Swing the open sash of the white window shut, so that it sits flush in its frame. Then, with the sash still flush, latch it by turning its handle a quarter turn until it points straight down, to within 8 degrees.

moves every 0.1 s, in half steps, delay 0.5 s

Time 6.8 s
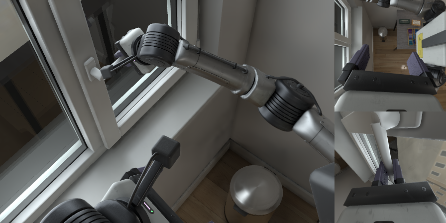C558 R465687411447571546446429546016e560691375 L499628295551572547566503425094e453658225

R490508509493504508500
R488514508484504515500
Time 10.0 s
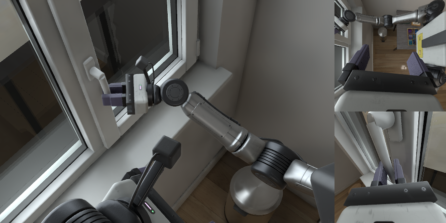C558 R449706394401491494493506600019e560738356 L499629295551572547566503425094e453657225

R495500502
hold
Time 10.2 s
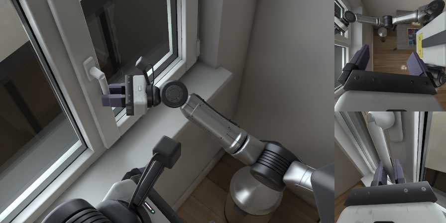C558 R449706394401491494493507600019e560738356 L499629295551572547566503425094e453657225

R501500503496500500500
hold
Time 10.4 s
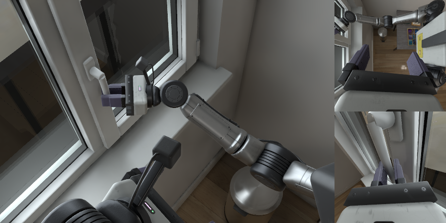C558 R449706394401491493493505600019e560738356 L499628295551572547566503425094e453657225

R502500501
R508500501
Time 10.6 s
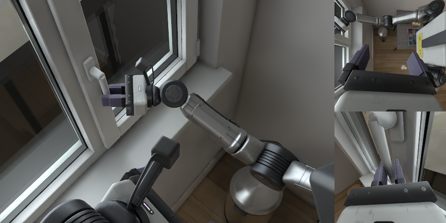C558 R449706394401491494493504600027e559738356 L498628295551572547566503425094e453658225

R516502502
R532504501
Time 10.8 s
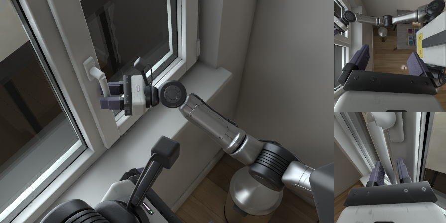C558 R449706394401491494493506600033e559738356 L498628295551572547566503425094e453658225

R546504498500500500522e542530513
R562506493
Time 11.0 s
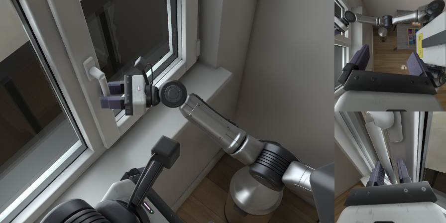C558 R449706394401491494493506600033e560738356 L498628295551572547566503425094e453658225

R575504487500500500540
R582504479500498500540
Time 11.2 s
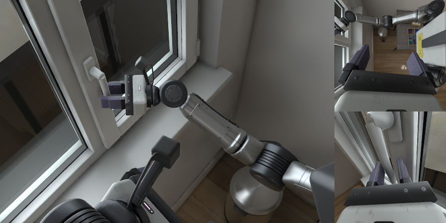C558 R450706394401491494494506600033e561739356 L499628295551572547566503425094e453658225

R582504473500498500540
R573504469500500500540
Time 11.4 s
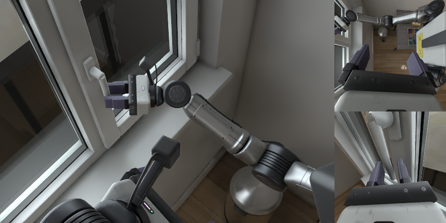C558 R454706394401491494494506600033e565743357 L499628295551572547566503425094e453658225

R560502471500500500537
R541500477
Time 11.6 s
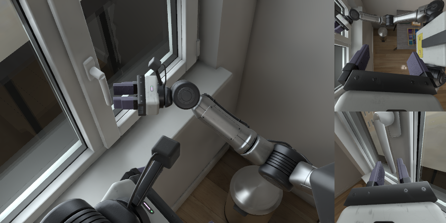C558 R461707394401491495494506600034e572748358 L499628295551572547566503425094e453658225

R525500486
R511500493
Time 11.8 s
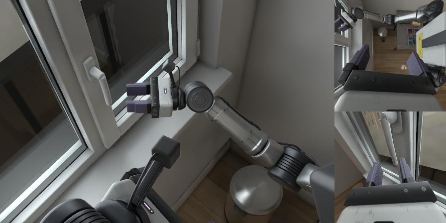C558 R470707391401491494493506600052e580753358 L499628295551572547566503425094e453658225

hold
hold
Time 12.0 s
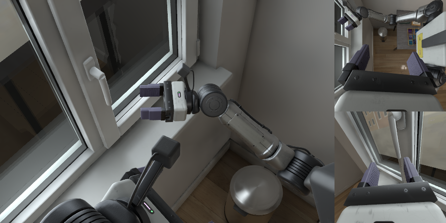C558 R478708388401491494494506600070e585756357 L499628295551572547566503425094e453658225

hold
hold
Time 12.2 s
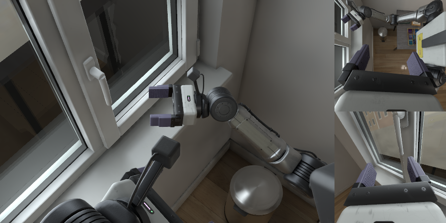C558 R481708385401491494494507600086e587758357 L499628295551572547566503425094e453658225

hold
hold
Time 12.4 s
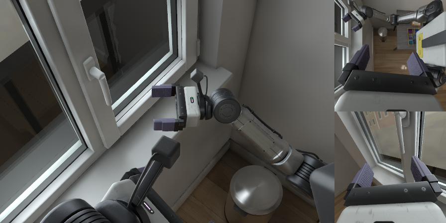C558 R482708385401491494494507600093e588758357 L499628295551572547566503425094e453658225

hold
hold
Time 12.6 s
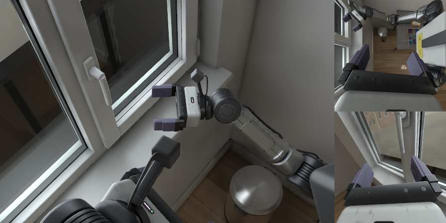C558 R482708385401491494493507600093e588758357 L499628295551572547566503425094e453658225

hold
hold
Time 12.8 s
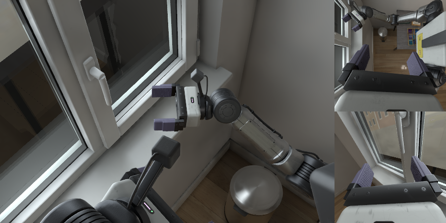C558 R482708385401491494493507600093e588758357 L499628295551572547566503425094e453658225

hold
hold
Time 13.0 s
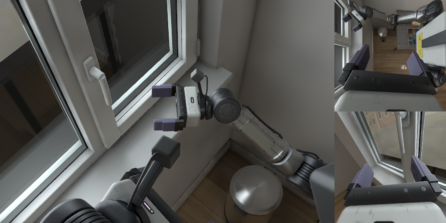C558 R482708385401491494493507600093e588758357 L499628295551572547566503425094e453658225

hold
hold
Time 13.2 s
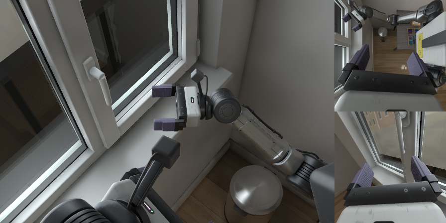C558 R482708385401491494493507600093e588758357 L499628295551572547566503425094e453658225

done
